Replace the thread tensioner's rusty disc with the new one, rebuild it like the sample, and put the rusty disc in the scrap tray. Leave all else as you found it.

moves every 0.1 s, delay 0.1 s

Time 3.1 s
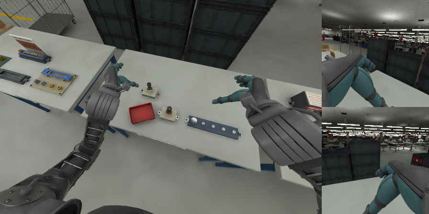C563 R553576305474579556573478564096t515488623i521606624m504606625r487607622e617589222 L461592337540567562562531428096t515512623i521394624m504394625r487393622e409639257 E517563

hold
B496500504
B486500515
B473500530
B459501544
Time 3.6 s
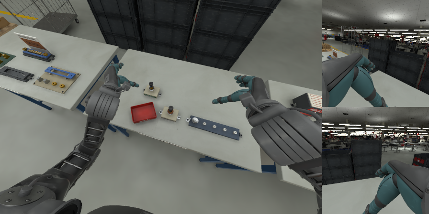C563 R554576305474579556573478564096t515488623i521606624m504606625r487607622e617589221 L461591337540567563562531428096t515512623i521394624m504394625r487393622e410639259 E517563

B449502554
B442504562
B439507565
B440511565
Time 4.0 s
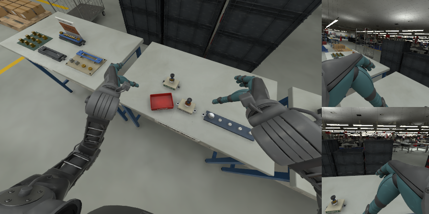C563 R553576305474579556573478565096t515488623i521606624m504606625r487607622e619589221 L461592337540567562562530428096t515512623i521394624m504394625r487393622e412639262 E517563

B445513560
B453513552
B464511541
B477508528
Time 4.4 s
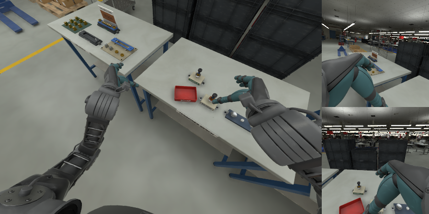C563 R553577305474579556573478564096t515488623i521606624m504606625r487607622e619589221 L461592337540567562562530427096t515512623i521394624m504394625r487393622e411639260 E517563

B490505513
hold
hold
hold
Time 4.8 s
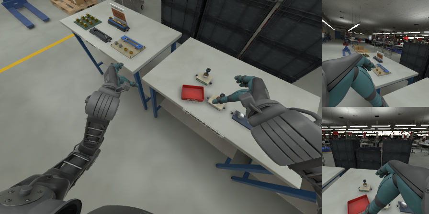C563 R553576305474579556573478564096t515488623i521606624m504606625r487607622e617589221 L461591337540567562562531428096t515512623i521394624m504394625r487393622e409639257 E517563

hold
hold
hold
hold
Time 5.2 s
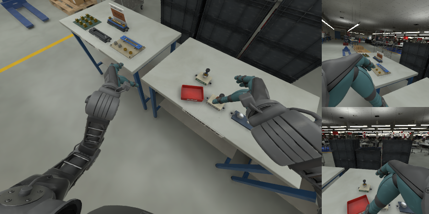C563 R553576305474579556573478564096t515488623i521606624m504606625r487607622e617589222 L461592337540567562562531428096t515512623i521394624m504394625r487393622e409639257 E517563

E495497
E474486
E442470
E410454
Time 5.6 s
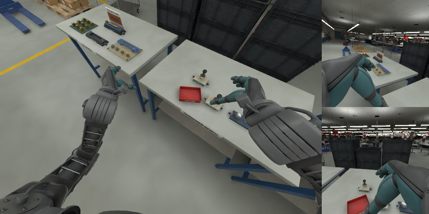C562 R549577307471579555570478568096t515488623i521606624m504606625r487607622e618590228 L455592334536567565566531431096t515512623i521394624m504394625r487393622e408639252 E514562

E392445
E392445
E412455
E446472
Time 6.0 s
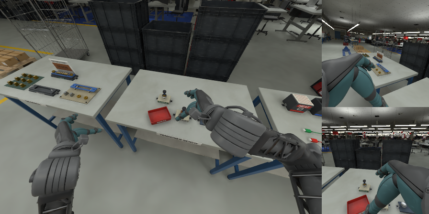C549 R513581319451579537534478591096t515488623i521606624m504606625r487607622e609594276 L417596304506567574589531465096t515512623i521394624m504394625r487393622e408643209 E489549

hold
hold
hold
hold
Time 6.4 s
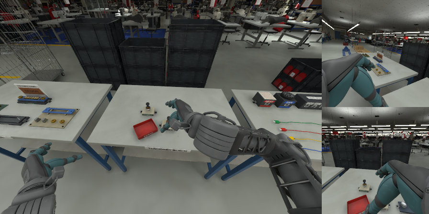C545 R501582320446579530522478595096t515488623i521606624m504606625r487607622e602595289 L408597292496567574592531477096t515512623i521394624m504394625r487393622e412645197 E481545

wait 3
Ri499500500m500491500r500498500
Ri497500500m500470494r500475500
Ri495500500m501448474r501445484
Ri495500500m502451454r502442458
Rm502472459r502465447
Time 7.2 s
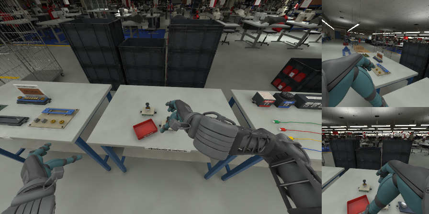C545 R501582320446579530522478595085t515488623i518605624m504571616r488575620e602595289 L408597292496567574592531477096t515512623i521394624m504394625r487393622e412645197 E481545

Rm501492477r501491466
Rr501499486
Rm500500498r501500496
hold
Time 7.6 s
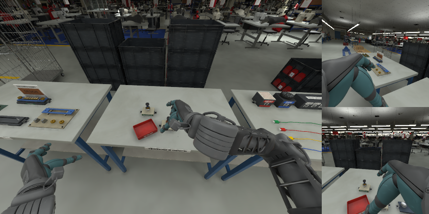C545 R501582320446579530522478595072t515488623i515605624m506544575r490541568e602595289 L408597292496567574592531477096t515512623i521394624m504394625r487393622e412645197 E481545

Rr500500499
hold
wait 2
R502510510498499501500t500510502i500484502
R504520520496499503500t500512502i500483502
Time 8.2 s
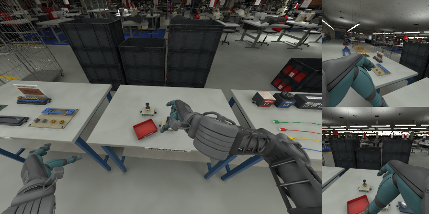C545 R501583320446579530522478595071t515488623i515604624m506544575r490540566e602595289 L408597292496567574592531477096t515512623i521394624m504394625r487393622e412645197 E481545

R506529529494498504500t500514501i500486501
R507533534494498505500t500510500i500489500
R508537538493498505500t500509499i500490499
R508538539492498505500t500509500i500491500
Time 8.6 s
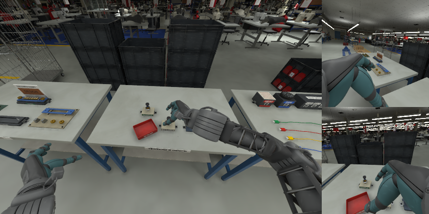C545 R504596333441577522520488597044t515505625i515583626m506544575r490540566e609599283 L408597292496567574592531477096t515512623i521394624m504394625r487393622e412645197 E481545

R507538538493497505500t500510500e509505490
R507535536494497502500t500504500i501494500m500500499r500500499
R505528529497495495500t501516498i502481496m500500497r500500497
R502520522500492488500t500503500i500501500m500499500r500499500
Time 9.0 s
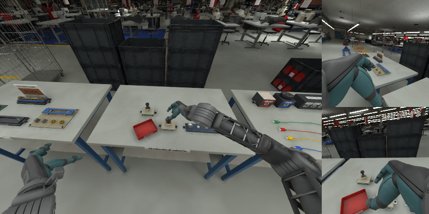C545 R507612349437577511516499599029t515515625i516574625m506544574r490540566e613602279 L408598292496567574592531477096t515512623i521394624m504394625r487393622e412645196 E481545

R501516518501491484500m500500501r500500501
R501515517501491483500
R501515517501491483500
R500516517501490483500
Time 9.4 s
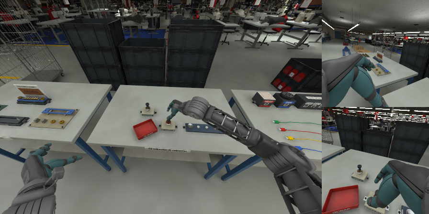C545 R508619356455589504501496600028t515518625i515577626m506544574r490540566e607602283 L408598292496567574592531477096t515512623i521394624m504394625r487393622e412645196 E481545

R500516518501490484500
R501516518501491484500
R501516517501491483500
R500517516501491483500
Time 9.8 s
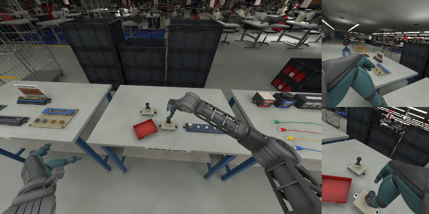C545 R510627364478598500486497599028t515517625i515577626m506544574r490540566e600600289 L408598292496567574592531477096t515512623i521394624m504394625r487393622e412645196 E481545

R500516515501492485500
R501513513501493488500
R501508508500496493500
hold
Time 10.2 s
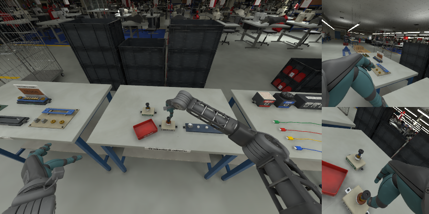C545 R511633370499600500474500597028t515517625i515577626m506544574r490540566e592599293 L408598292496567574592531477096t515512623i521394624m504394625r487393622e412645196 E481545

hold
R500500500501500500500
hold
hold
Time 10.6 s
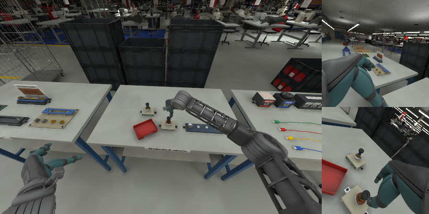C545 R511633370500600500474500597028t515517625i515577626m506544574r490540566e591599293 L408598292496567574592531477096t515512623i521394624m504394625r487393622e412645196 E481545

R500509499t500502500i500499500
R500517499t500507499i500494499m500500499r500500499
R500522498t500502500i500499500m500499500r500499500
R499521499i500499500m500500501r500500501e501505498
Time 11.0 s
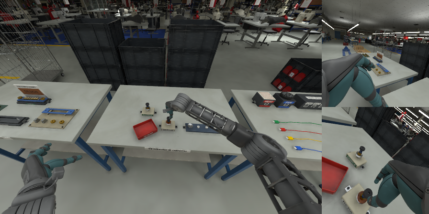C545 R511638370500600500474500597022t515521624i515574625m506544574r490540566e591600292 L408598292496567574592531477096t515512623i521394624m504394625r487393622e412645196 E481545

R500518499m500500501r500500501e501503499
R500512500500500500500
Rt500499500
R500502500
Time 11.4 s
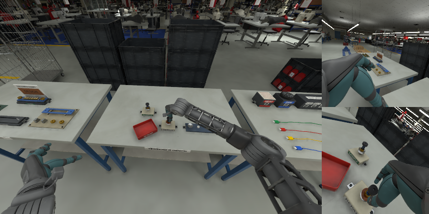C545 R511645370500600500474500597024t515520625i515574625m506543575r490540566e591602292 L408597292496567574592531477096t515512623i521394624m504394625r487393622e412645197 E481545

R500500500
hold
Rt500507500i500494500
Rt500513500i500488500
Rt500506500i500493500
Rt500506499i500494499m500500499r500500499
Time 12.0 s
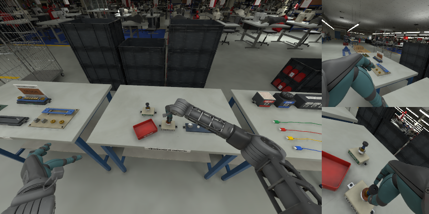C545 R511645370500600500474500597016t515526625i515569626m506543575r490540566e591602292 L408597292496567574592531477096t515512623i521394624m504394625r487393622e412645197 E481545

Rt501511497i501489497m500500497r500500497
Rt501517495i502484495
Rm500500497r500500497
Rt502517495i503483495m500500497r500500497
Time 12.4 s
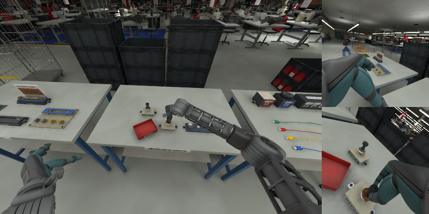C545 R511645370500600500474500597010t515530624i515565625m506543572r490540564e591602292 L408597292496567574592531477096t515512623i521394624m504394625r487393622e412645197 E481545

Rm500500497r500500497
Rm500500497r500500497
hold
Rm500500497r500501497
hold
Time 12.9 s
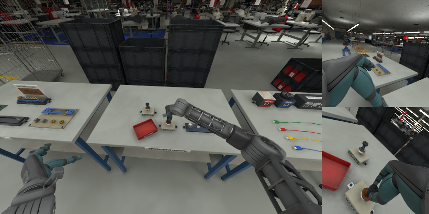C545 R511645370500600500474500597010t515529624i516565625m506544568r490540560e591602292 L408597292496567574592531477096t515512623i521394624m504394625r487393622e412645197 E481545

Rm500500497r500501498
hold
R500500500500497500500m500501498r500501499
R500500500500482500500
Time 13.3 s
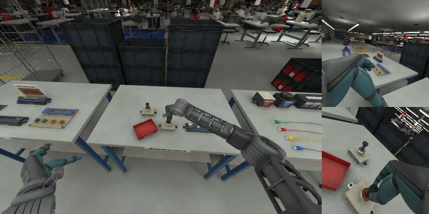C545 R511645370500600500474500597010t515529624i516565625m506544564r490542557e591602292 L408597292496567574592531477096t515512623i521394624m504394625r487393622e412645197 E481545

R500500500499465500500e512490499
R500500499499458500500
R500499499500458501500
R499500499500458501500
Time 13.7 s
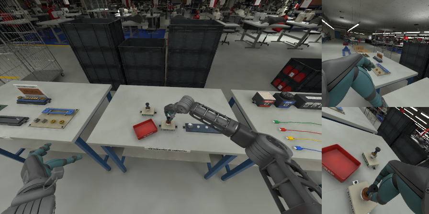C545 R511645370501600499437501578010t516530624i516565625m506545563r490542556e594599291 L408598292496567574592531477096t515512623i521394624m504394625r487393622e412645196 E481545

R499500499500458501500
R499499499500457500500
R499499499500466501500
R499499499500483501500
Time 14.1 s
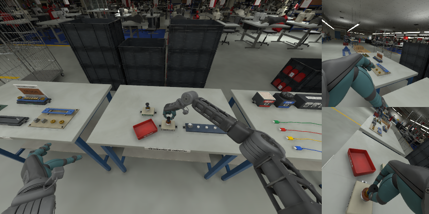C545 R511645370500600500404500527010t516530624i516565625m506545563r490542556e588599294 L408598292496567574592531477096t515512623i521394624m504394625r487393622e412645196 E481545

hold
hold
hold
R504500498500502499500t501509498i501492498
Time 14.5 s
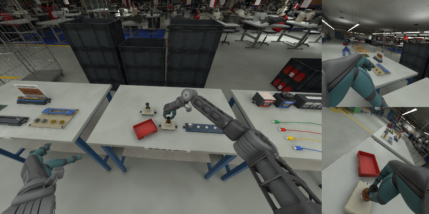C545 R511645370499600500401499512010t515529624i516565625m506545563r490542556e584599295 L408597292496567574592531477096t515512623i521394624m504394625r487393622e412645196 E481545

R510500496500504499500t500501500i500500501
R516500485500506499500t500497500i500501500
R522501477500506499500t501493500i501501499
R529502489500506499500t500487500i501503498m500499503r500499502
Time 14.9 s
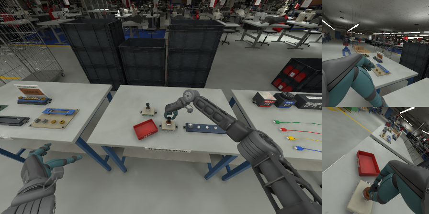C545 R513644367499600500401499517013t515531624i515573627m506545563r490542556e590599293 L408597292496567574592531477096t515512623i521394624m504394625r487393622e412645196 E481545

R527501510500506500500t500489500i500506498m500500506r500499505e514495496
R509499523500506500500i499506500m500499507r500498506
R491499525500505500500m500500506r500499506
R476501509500505500500i498505501m500500505r500499504
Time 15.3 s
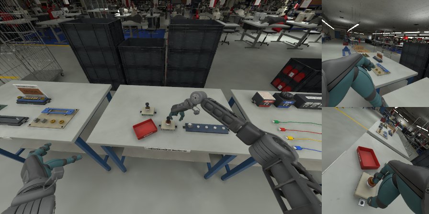C545 R523645369500600500403500525026t515518624i516573625m506544569r490541561e596598291 L408598292496567574593530477096t515512623i521394624m504394625r487393622e412645197 E481545

R471501489500506499500i499507500r500500503
R485502473500505499500i500507500
R504502467500505500500i501502500
R521501484500505500500i501498500
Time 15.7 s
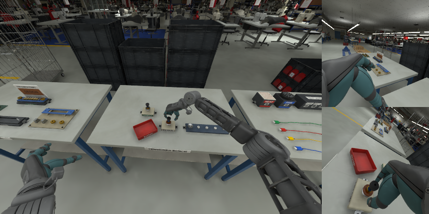C545 R514644367500600500405500532031t515517624i514581625m506544574r490540566e594599292 L408597292496567574592531477096t515512623i521394624m504394625r487393622e412645196 E481545

R526500506500505500500i501496500
R513499523500506500500i500496500
R499500530501507499500i498498500
R480500516500506500500i497505501
